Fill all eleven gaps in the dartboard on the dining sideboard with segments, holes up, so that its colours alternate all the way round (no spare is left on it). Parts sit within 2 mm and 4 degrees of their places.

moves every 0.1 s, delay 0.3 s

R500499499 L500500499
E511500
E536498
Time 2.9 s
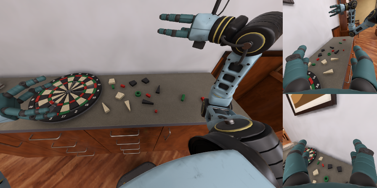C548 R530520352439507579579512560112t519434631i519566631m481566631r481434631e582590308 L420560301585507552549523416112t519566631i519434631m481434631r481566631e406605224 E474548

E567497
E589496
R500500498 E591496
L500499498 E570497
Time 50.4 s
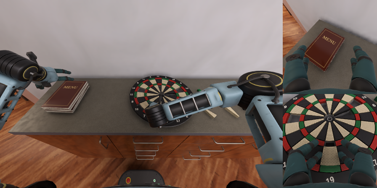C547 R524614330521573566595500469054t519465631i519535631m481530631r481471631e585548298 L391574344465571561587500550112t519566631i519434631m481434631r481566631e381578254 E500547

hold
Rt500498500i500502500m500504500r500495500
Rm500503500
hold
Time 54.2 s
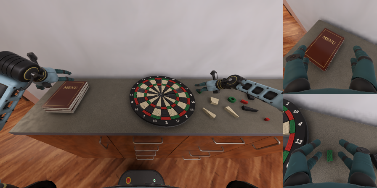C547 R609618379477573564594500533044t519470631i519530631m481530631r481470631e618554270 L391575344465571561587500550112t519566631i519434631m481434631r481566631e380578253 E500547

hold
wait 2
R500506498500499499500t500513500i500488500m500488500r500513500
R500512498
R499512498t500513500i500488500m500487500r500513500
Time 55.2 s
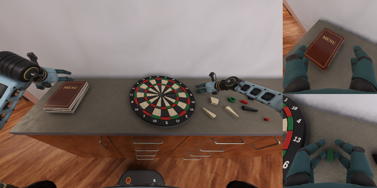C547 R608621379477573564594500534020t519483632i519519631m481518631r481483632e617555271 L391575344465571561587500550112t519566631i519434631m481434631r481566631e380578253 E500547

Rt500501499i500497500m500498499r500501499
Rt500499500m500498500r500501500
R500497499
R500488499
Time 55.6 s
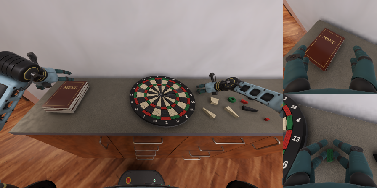C547 R608621379477573564594500534010t519488630i519514630m481515631r481486631e617555271 L391575344465571561587500550112t519566631i519434631m481434631r481566631e380578253 E500547

R498478498m500497500
R487469493500496500500r500503499
R474467487500491500500
R459470480500487500500m500497499
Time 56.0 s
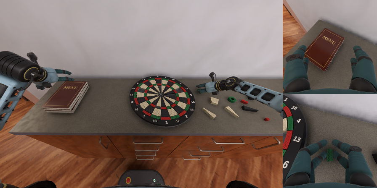C547 R609620378477573564594500533011t519486631i519514631m481515631r481485632e617555270 L391575344465571561587500550112t519566631i519434631m481434631r481566631e380578253 E500547

R450477475500484501500
R443485472500482501500r500504499
R441492471500481501500m500497499e503495491
R440497470500481500500
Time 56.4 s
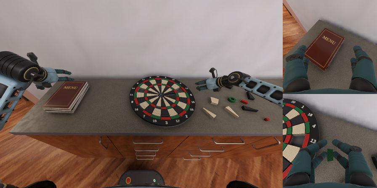C547 R600610374472573562591499542011t519486631i519514631m481515632r481485631e620551266 L391575344465571561587500550112t519566631i519434631m481434631r481566631e380578253 E500547

R440499470500481500500m500496498
R439500469500481500500
R439499469500480501500r500504498
R439499469499481501500r500505498
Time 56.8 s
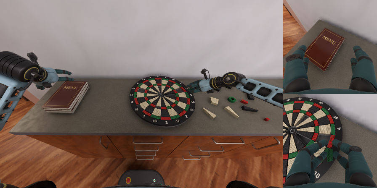C547 R581607365460573555580499560011t519486631i519514631m481515632r481485631e622550262 L391575344465571561587500550112t519566631i519434631m481434631r481566631e380578253 E500547

R440500469499481501500
R440500469500481501500e492497515
R440500469500481501500
R440501470500481501500
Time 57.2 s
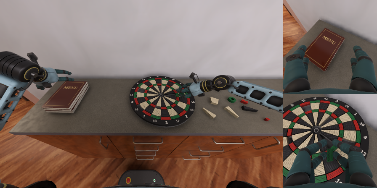C547 R561607355449573545566499575011t519486631i519514631m481515631r481486631e622550263 L391575344465571561587500550112t519566631i519434631m481434631r481566631e380578253 E500547

R441503470500481500500m500495498
R446507472500482500500
R453510475500484500500r500505498
R465510481500488501500
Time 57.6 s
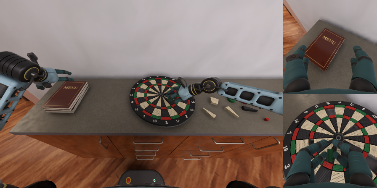C547 R541608345440573533548500588011t519486631i519514631m481515631r481486631e620549267 L391575344465571561587500550112t519566631i519434631m481434631r481566631e380578253 E500547

R477507487500492501500
R488504492m500495499r500506499
hold
Rm500494499
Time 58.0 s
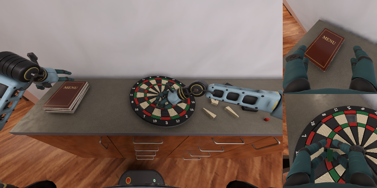C547 R526611337436573522532500595011t519486631i519514631m481514631r481486631e615549274 L391575344465571561587500550112t519566631i519434631m481434631r481566631e381578253 E500547

hold
hold
Rr500506498
hold
R501500499r500506497
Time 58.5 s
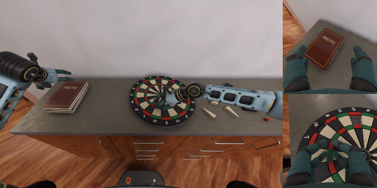C547 R523611336435573521530500595011t519486631i519514631m481514632r481486632e614550275 L391575344465571561587500550112t519566631i519434631m481434631r481566631e380578253 E500547

Rm500493497
hold
R501499499
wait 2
Rr500507497
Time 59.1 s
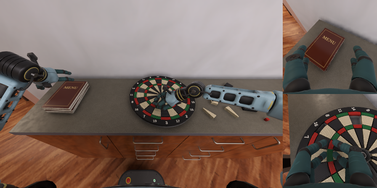C547 R523612336435573521530500595011t519486631i519514631m481514631r481486631e614550275 L391575344465571561587500550112t519566631i519434631m481434631r481566631e380578253 E500547

R500502499500500499500
R499507499501501498500
R499509499r500507498
R500508499
R500505499
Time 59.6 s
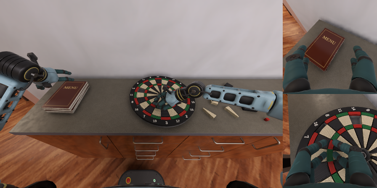C547 R524612336435573521530500595011t519486631i519514631m481514631r481486631e614550275 L391575344465571561587500550112t519566631i519434631m481434631r481566631e380578253 E500547

Rr500508498
hold
R501500499
Re499496501
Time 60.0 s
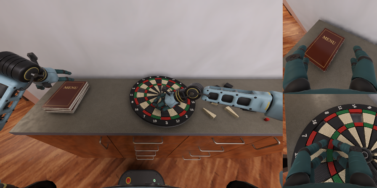C547 R523614336436574522531499595011t519486631i519514631m481514631r481486631e614550276 L391575344465571561587500550112t519566631i519434631m481434631r481566631e380578253 E500547

hold
hold
hold
Rm500493497r500508497
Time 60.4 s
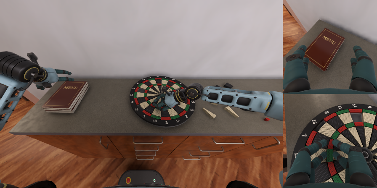C547 R523615336436574522531499595011t519486631i519514631m481514631r481486631e614550276 L391575344465571561587500550112t519566631i519434631m481434631r481566631e380578253 E500547

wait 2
R500498499499500500500
R500498498498499500500m500492497
R500499499498499500500
R500501499
R500501499499500500500
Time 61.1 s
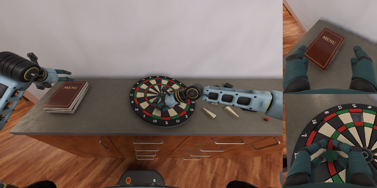C547 R523615336436574522531499595011t519486631i519514631m481514631r481486631e614549277 L391575344465571561587500550112t519566631i519434631m481434631r481566631e380578253 E500547

hold
hold
hold
hold
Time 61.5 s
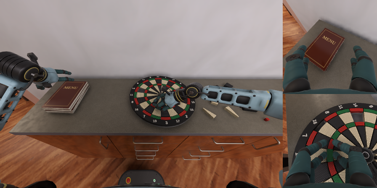C547 R523615336436574520531501595011t519486631i519514631m481514631r481486631e613550277 L391575344465571561587500550112t519566631i519434631m481434631r481566631e380578253 E500547

Rt500492500i500508500m500500498r500499497
Rm500502498r500498497
Rm500503499r500497498
Rm500503499r500497499
Rm500504501r500495501
Rm500504501r500495502
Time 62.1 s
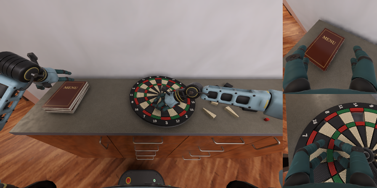C547 R523615336436575520531501595024t519480631i519519631m481516630r481484629e613550277 L391575344465571561587500550112t519566631i519434631m481434631r481566631e380578253 E500547

hold
hold
R501498495m500502501
R501497490
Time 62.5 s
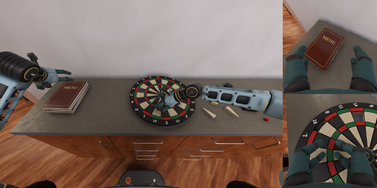C547 R523615336436575520531501595027t519478631i519521631m481520630r481479630e613550277 L391575344465571561587500550112t519566631i519434631m481434631r481566631e380578253 E500547

R501497484501501500500
R501498481
R501500485
R500502491
R500503496
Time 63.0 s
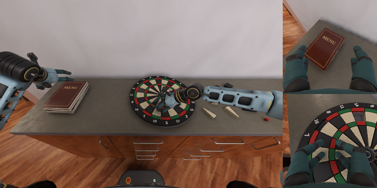C547 R523614334436575520531501595027t519478631i519521631m481522631r481479631e614549275 L391575344465571561587500550112t519566631i519434631m481434631r481566631e380578253 E500547

R499502497
R499501497
hold
R500501498
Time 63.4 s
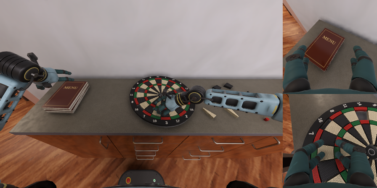C547 R523615330437574521531500595027t519478631i519521631m481522631r481479631e616549274 L391575344465571561587500550112t519566631i519434631m481434631r481566631e380578253 E500547

R501500499
R501495502
R501490507m500499500
R500489514500499500500
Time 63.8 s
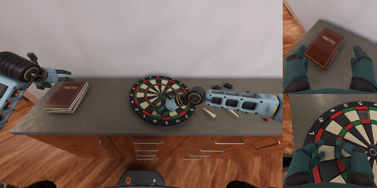C547 R523615330437574521531500595027t519478631i519521631m481522631r481479631e616549274 L391575344465571561587500550112t519566631i519434631m481434631r481566631e380578253 E500547

R500493519499499500500
R500496516
hold
hold
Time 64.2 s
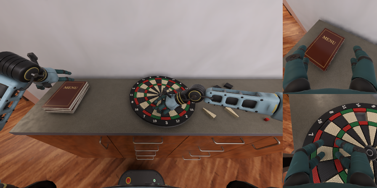C547 R523613332437575521531500595027t519478631i519521631m481521631r481479631e615549274 L391575344465571561587500550112t519566631i519434631m481434631r481566631e380578253 E500547

Rm500501500
hold
hold
hold
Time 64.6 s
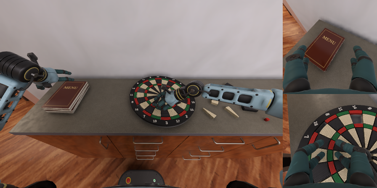C547 R523612336436575519530501595027t519478631i519521631m481521631r481479631e614549276 L391575344465571561587500550112t519566631i519434631m481434631r481566631e381578253 E500547

R512501499501501501500t500488500i500513500m500512500r500487500
R523502499502501502500t500485500i500515500m500515500r500485500
R529502499502502503500
R526502499
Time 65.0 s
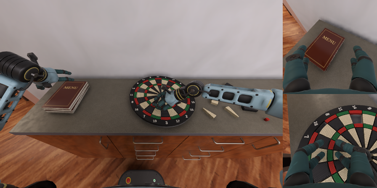C547 R523612336436575520530501595028t519478631i519522631m481522631r481478631e614549276 L391575344465571561587500550112t519566631i519434631m481434631r481566631e380578253 E500547

R517501499501501502500
hold
hold
hold
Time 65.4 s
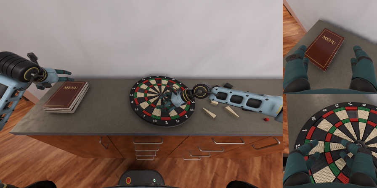C547 R532613336435572522532500595056t519464631i519535631m481536631r481465631e617551271 L391575344465571561587500550112t519566631i519434631m481434631r481566631e380578253 E500547

hold
hold
B500498500
B500493500
B500485500
